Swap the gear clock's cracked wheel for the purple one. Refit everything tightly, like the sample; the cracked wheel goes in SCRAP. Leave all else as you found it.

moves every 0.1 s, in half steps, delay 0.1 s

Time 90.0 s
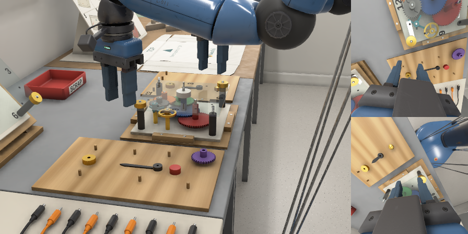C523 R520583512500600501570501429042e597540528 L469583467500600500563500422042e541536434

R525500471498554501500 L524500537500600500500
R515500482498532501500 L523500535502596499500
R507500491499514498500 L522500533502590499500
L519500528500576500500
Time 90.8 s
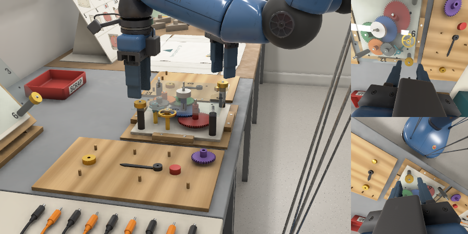C523 R524583507500600500548500412042e599540529 L476584477500600500468500405042e544536436

hold
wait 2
R501514502 L500514500
R501530502 L501528502
R501534502 L501532502
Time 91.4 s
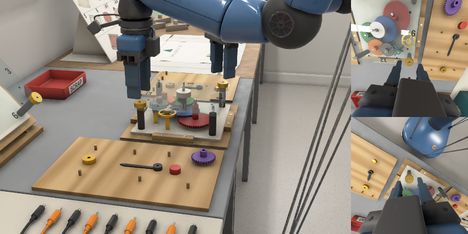C523 R524586507500600500548500412042e600540529 L476586477500600500468500405042e544536436

R500526500 L500528500
R500514500 L500516500
L500504500
R500500500
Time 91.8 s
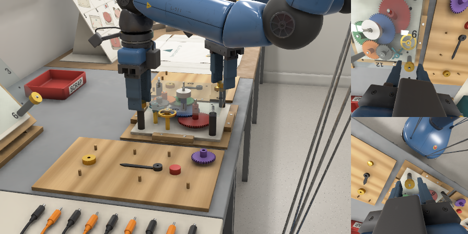C523 R524591508500600500548500412042e601540529 L476591478500600500468500405042e544536436

R500500500500500500460 L500500500500500500460
R500500500500500500460 L500500500500500500460
R500500500500500500460 L500498500500500500460
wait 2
L502500499500500500469
